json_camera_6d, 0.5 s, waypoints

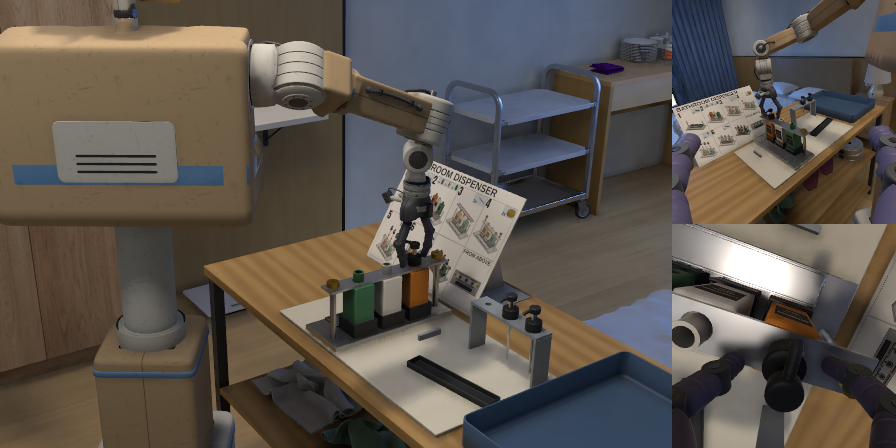R 174 71 1959, 0 93 37, 66 -28 70, 59, tips 0 -39 146, 0 37 146. L -488 -188 1868, 99 12 -11, -16 43 -89, 126, tips 0 75 146, 0 -74 147. Base. Camera 1784, 0 -93 -37
{"right": {"position": [0.174, 0.071, 1.959], "rotation": [-0.754, -0.247, 0.609, 0.657, -0.282, 0.700], "gripper": 0.059, "thumb": [0.000, -0.039, 0.146], "index": [0.000, 0.037, 0.146]}, "left": {"position": [-0.488, -0.188, 1.868], "rotation": [0.059, -0.895, -0.443, -0.156, 0.430, -0.889], "gripper": 0.126, "thumb": [0.000, 0.075, 0.146], "index": [0.000, -0.074, 0.147]}, "base": [0.000, 0.000, 0.000]}

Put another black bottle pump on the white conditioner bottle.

{"right": {"position": [0.175, 0.045, 1.948], "rotation": [-0.754, -0.247, 0.608, 0.656, -0.281, 0.700], "gripper": 0.051, "thumb": [0.000, -0.035, 0.146], "index": [0.000, 0.034, 0.146]}, "left": {"position": [-0.488, -0.188, 1.868], "rotation": [0.059, -0.894, -0.443, -0.156, 0.430, -0.889], "gripper": 0.126, "thumb": [0.000, 0.075, 0.146], "index": [0.000, -0.074, 0.147]}, "base": [0.000, 0.000, 0.000]}
